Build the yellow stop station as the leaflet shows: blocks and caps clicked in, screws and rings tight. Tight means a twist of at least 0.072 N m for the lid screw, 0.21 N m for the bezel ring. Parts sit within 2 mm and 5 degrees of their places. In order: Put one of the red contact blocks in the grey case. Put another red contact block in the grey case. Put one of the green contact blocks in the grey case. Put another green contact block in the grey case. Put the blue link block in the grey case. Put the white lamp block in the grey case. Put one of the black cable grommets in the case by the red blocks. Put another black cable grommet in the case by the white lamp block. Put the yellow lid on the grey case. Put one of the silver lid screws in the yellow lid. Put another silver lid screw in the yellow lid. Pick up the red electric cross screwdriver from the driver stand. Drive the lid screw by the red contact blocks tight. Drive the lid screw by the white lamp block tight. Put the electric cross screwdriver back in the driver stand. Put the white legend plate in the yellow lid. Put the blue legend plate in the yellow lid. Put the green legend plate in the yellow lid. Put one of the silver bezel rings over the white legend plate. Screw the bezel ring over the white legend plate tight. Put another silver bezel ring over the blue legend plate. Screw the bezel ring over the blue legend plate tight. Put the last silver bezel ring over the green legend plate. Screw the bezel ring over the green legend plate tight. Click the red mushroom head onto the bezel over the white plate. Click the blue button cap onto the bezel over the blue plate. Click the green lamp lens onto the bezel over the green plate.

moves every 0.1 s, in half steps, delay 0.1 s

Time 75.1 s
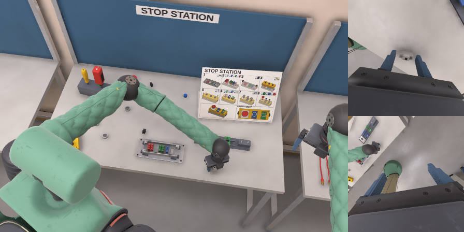C557 R613719356500600500581500441110e599720244 L559874415499600500594501534052e450782470

hold
hold
hold
hold
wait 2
L498484498
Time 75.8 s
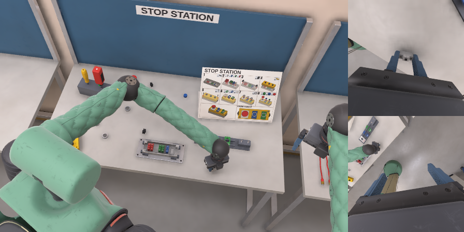C557 R612719356500600500581500441110e599720244 L559874415499600500594501534035e450782470

L494470501502496500500
L477458509502486500500
L454452519500472500500
L428454535498458500500
L409462543498450500500
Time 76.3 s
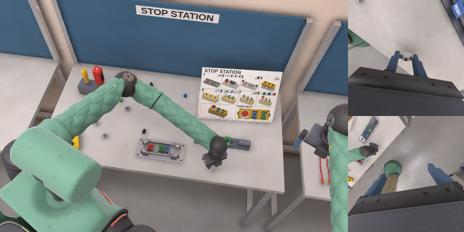C557 R613719356500600500581500441110e599720244 L552865417499600501588500548035e441777477

L399472545500446500500
L401476543500446500500
L399480543500444500500
L397484545500444502500
L398486547500446502500e403498530
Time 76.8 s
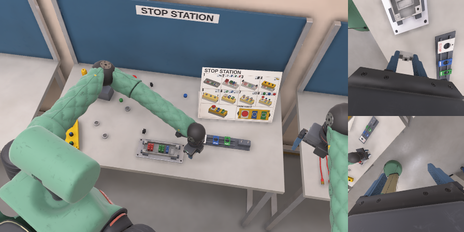C557 R612719356500600500581500441110e599720243 L525859429500600500552500585035e413776489

L404488546500448500500e406498524
L419504538500454500500e421506515
L439522527498466502500
L468532515500482502500
L492534503
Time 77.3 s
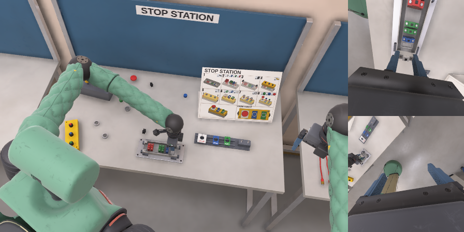C557 R612719356500600500581500441110e599720243 L504861439499600499514501599035e393778493

L500530498
L500522498
L498512498
L496506499
L496502499
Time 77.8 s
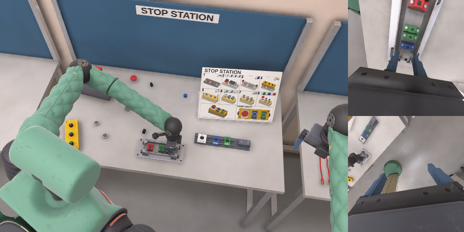C557 R613719356500600500581500441110e599720243 L505868439499600500514500599035e394781492

L498502498
hold
hold
hold
hold
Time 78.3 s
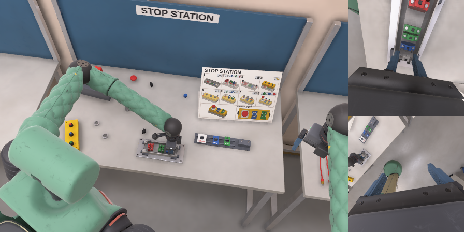C557 R612719356500600500581500441110e599720243 L505868439499600500514500599035e394782492

L496502499
L496508499
L498508500
L500502502
hold
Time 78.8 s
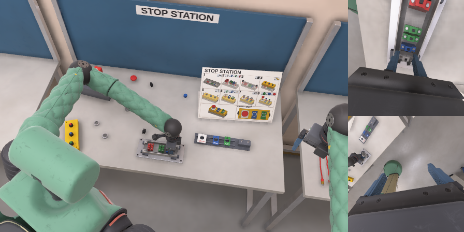C557 R612719356500600500581500441110e599720243 L505870439499600500514500599035e394783491

L496498499
L493500497
L493500495
L497500496
L502500498
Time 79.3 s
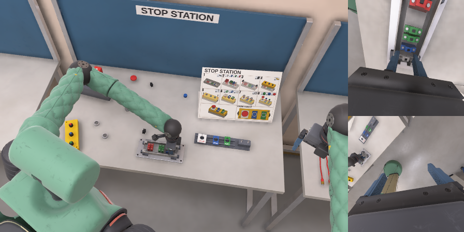C557 R612719356500600500581500441110e599720243 L504871439499600500514500599035e394783491

L500502500
L498502500
L496508501
L496512501
L498512500
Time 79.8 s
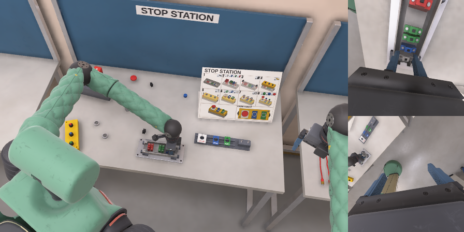C557 R612719356500600500581500441110e599720243 L504871439499600499514501599035e394783491

hold
hold
L498508500
L498504500500500500514
L498504500500500500504
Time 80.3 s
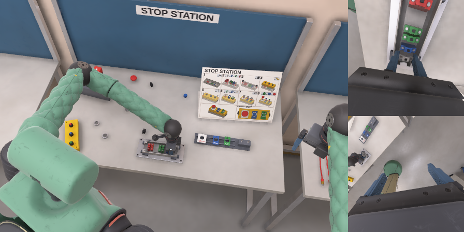C557 R612719356500600500581500441110e599720244 L505871439499600499514501599035e394784491

hold
hold
hold
L496496499
L496494499
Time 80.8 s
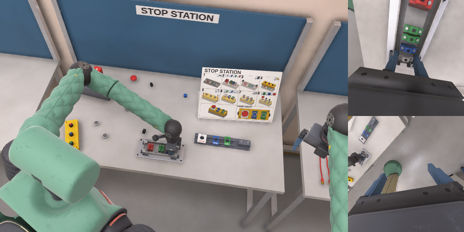C557 R613719356500600500581500441110e599720243 L505872439499600499514501599039e394784491

L496484499
L498474500
L498468500
L494464503500504500500
L476462518500526500500
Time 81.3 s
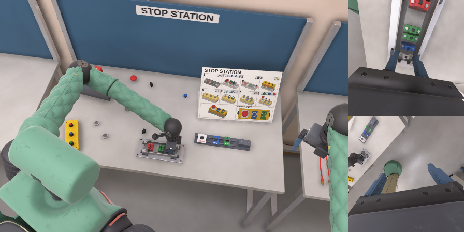C557 R612719356500600500581500441110e599720243 L505867439499600499514501599039e393781492

L456464535500550500500e464456515
L434476550500574500500e442450516
L420488560500590500495e425452515
L415498567500596500500
L419502566500592500500
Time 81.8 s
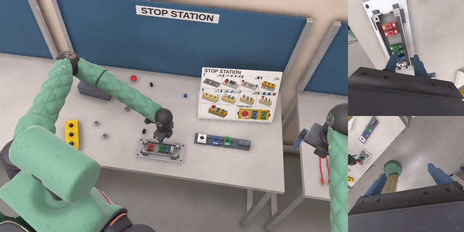C557 R612719356500600500581500441110e599720243 L489861451499600500569500573039e374768496

L419506566500592500500
L422510564500592500500
L431518556500584502500e445476498
L443530542500570502500e465488497
L462534528500550500500e483504496
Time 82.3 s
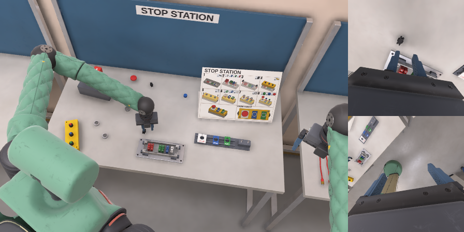C557 R612719356500600500581500441110e599720243 L469865468500600501600500498034e354761495

L481530511500524500500e504508499
L494522503e512514500
L498512498e514514500
L496506499500500500500
hold
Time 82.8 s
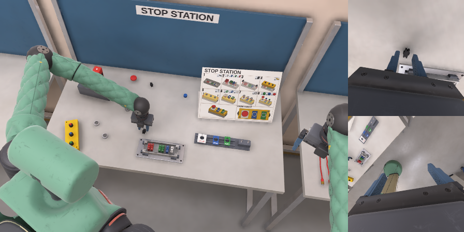C557 R613719356500600500581500441110e599720243 L466872470500600501598501481034e353763494

hold
hold
hold
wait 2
L500498498
hold
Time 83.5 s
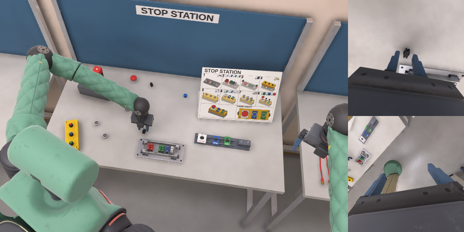C557 R612719356500600500581500441110e599720243 L466872470500600501598500481034e354763494

hold
hold
L500510498500508500500
L499520496500516500500
L499522496500512500500
